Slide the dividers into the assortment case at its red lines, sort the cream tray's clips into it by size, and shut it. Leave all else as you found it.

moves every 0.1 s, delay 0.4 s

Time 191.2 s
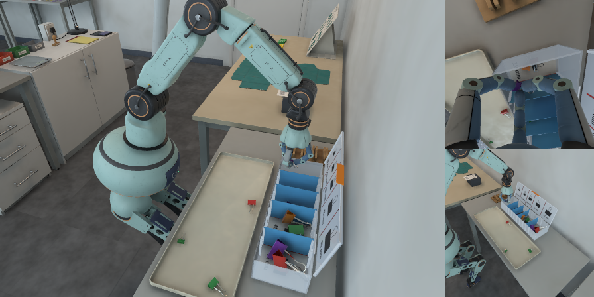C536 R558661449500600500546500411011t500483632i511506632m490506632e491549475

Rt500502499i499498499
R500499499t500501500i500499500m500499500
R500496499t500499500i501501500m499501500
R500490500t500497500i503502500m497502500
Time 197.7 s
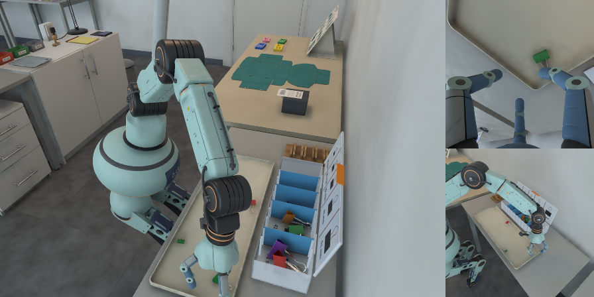C536 R494666346485597481598512484062t500461642i535520642m467519640e476566430

R504506512506515493500t500498497i498499494m502499495
R505506512506515493500t500503496i499499495m501499497
R505506512506515493500t500502499i502501501m501499499
R504505511505513494500t500501500i498499500m505497498
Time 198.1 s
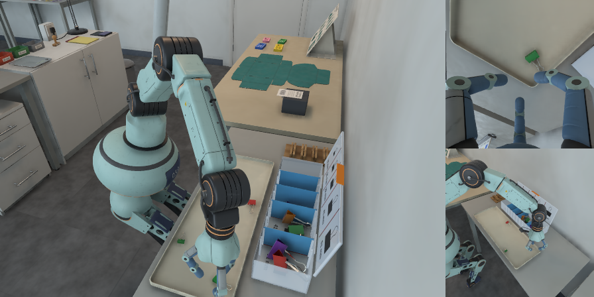C536 R496664349489599488595507470050t500468637i530517639m472516637e475565430

R502503506503508496500t500501500i498499499m501500500
Rt500501500m502499499
Rt500502499m498501501
Rt500500499i496498498m501499499
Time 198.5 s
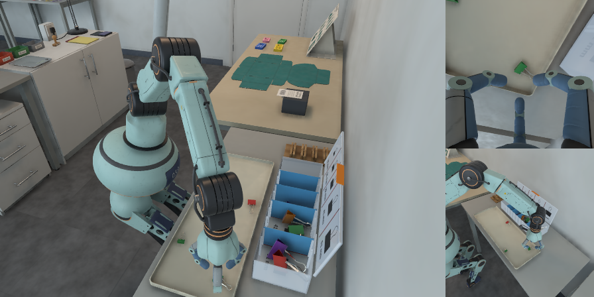C536 R498666355498600498586501449046t500469634i528516634m474515633e474565429

Rt500501499i499500500m498501501
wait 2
R500514501500504500500t500506500i496498500m504498500
R501527502500507500500
R501527502500507500500i496497500
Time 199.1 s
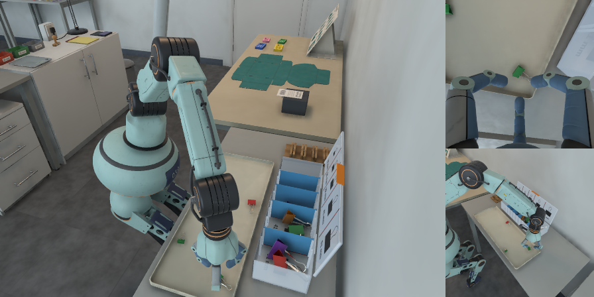C536 R498667356500600500584500445041t500470633i524514632m476514632e474565429

R500520501500505500500t500503500i496497500m504498500
R500512501i496497500m504498500
R500507500t500503500i496498500m504498500
R500503500t500503500i496498500m504497500
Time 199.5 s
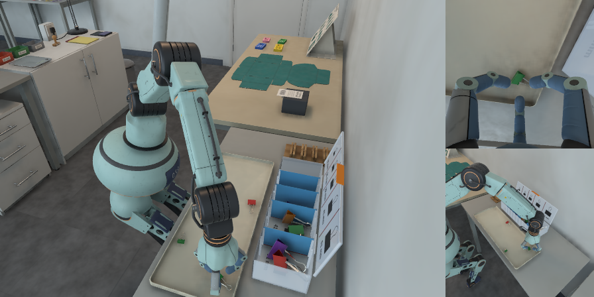C536 R499674357500600500580500440034t500476632i521513632m478513632e474567428

Rt500503500i496498500m504498500
Rt500504500i496498500m504498500
Rt500504500i496498500m504498500
Rt500499500i500499500m500499500
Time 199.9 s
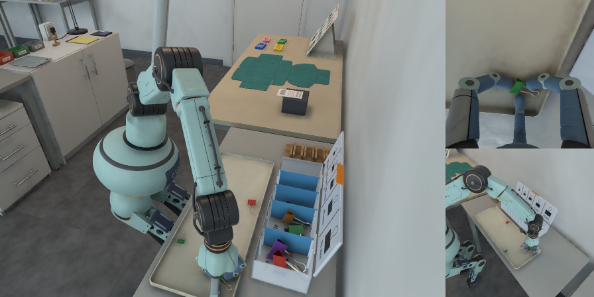C536 R499678357500600500578500437026t500478632i517510632m482511632e475570426

Rt500501499i498498498m502498498
Rt500503498i496497497m505497497
hold
R500499501t500504499
R502487504i497497499m502497499
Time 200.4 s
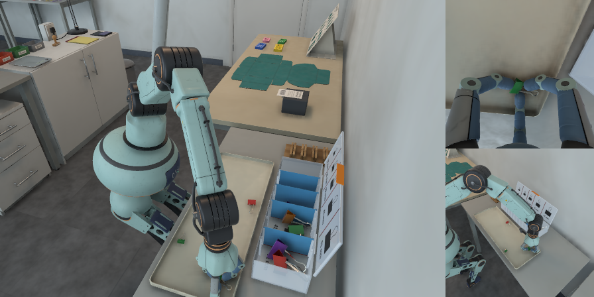C536 R499678357500600500578500437019t500480632i514508632m485509632e475570426

R504474510t500505498
R510475526
R517483541500499500500
R520487548501498500500
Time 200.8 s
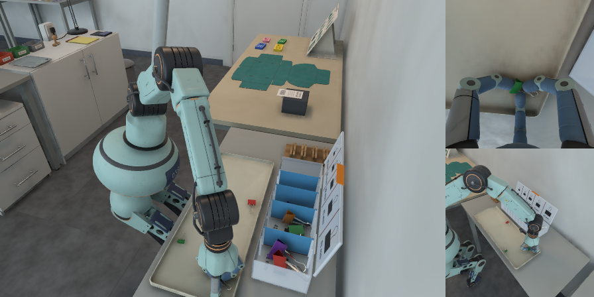C536 R499678357500600500578500437016t500480632i512508631m488508631e475570426

R521488549501498500500i499496498m501496498
R520488549
R520488548500498500500
R520489548i497497498m503497498
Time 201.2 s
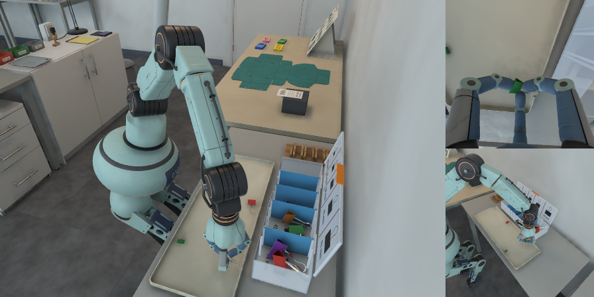C536 R504668370500600499579499438015t500481632i511508632m488508631e476560436

R520489548501498500500
R521488549
R521488548501498500500
R523489548
